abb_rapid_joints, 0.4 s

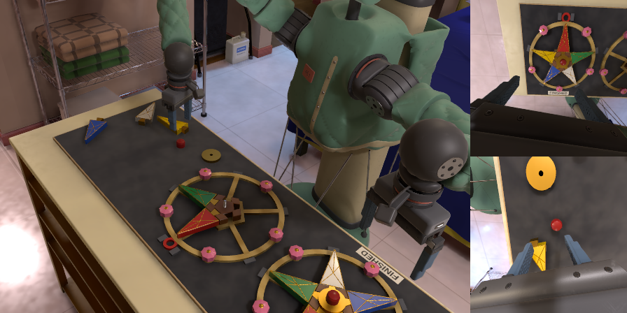R joints 132 28 -129 120 -63 60 134, 623 -52 86, 0 0 -100, 88 48 0, 62. L joints 151 86 -123 101 -81 116 -164, 566 699 277, 0 0 -100, 0 -100 0, 110. Torso joints 468. Camera 1062 968 842, -42 -66 -63, -87 49 6
T_ROB_R: MoveAbsJ [132.4,27.6,-129.2,120.4,-62.7,59.8,134.0], vmax, fine, tool0;
T_ROB_R: g_MoveTo 62.2;
T_ROB_L: MoveAbsJ [150.9,86.3,-123.2,101.1,-81.0,116.2,-164.2], vmax, fine, tool0;
T_ROB_L: g_MoveTo 110.0;
Set_torso [467.7];

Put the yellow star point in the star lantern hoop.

T_ROB_R: MoveAbsJ [128.7,36.7,-127.8,124.6,-70.1,64.0,134.8], vmax, fine, tool0;
T_ROB_L: MoveAbsJ [150.8,86.4,-123.2,101.0,-81.1,116.1,-164.4], vmax, fine, tool0;
